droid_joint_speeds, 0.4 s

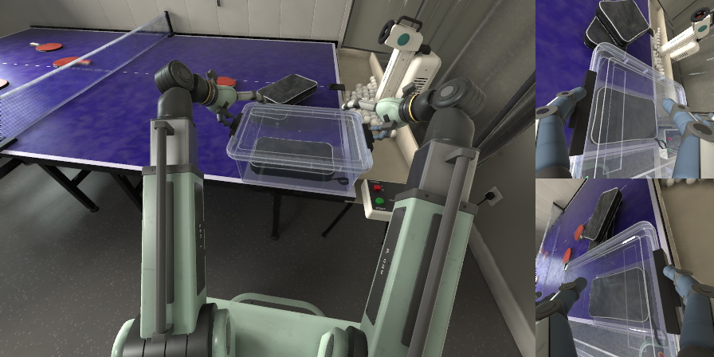R joints 15 122 72 36 -84 98, 612 -174 962, 65 43 -63, -1 -82 -57, 114, tips 0 -62 145, 12 61 147, -12 77 141. L joints 14 122 73 36 -83 98, 615 163 962, 65 -44 -62, 0 -82 57, 114, tips 0 62 146, 12 -61 147, -12 -77 141. Torso joints 346. Camera 38 12 1314, 66 10 -75, 15 -99 0

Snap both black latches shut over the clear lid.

[0.00, 0.00, 0.000, 0.00, 0.00, 0.00, 0.22, 0.000, 0.000, 0.000, 0.000, 0.000, 0.000, 0.000, -0.037, -0.002, 0.00, 0.00, -0.001, 0.00, 0.00, 0.00, 0.23, 0.000, 0.000, 0.000, 0.000, 0.000, 0.000, 0.000, 0.037, -0.001, 0.000]
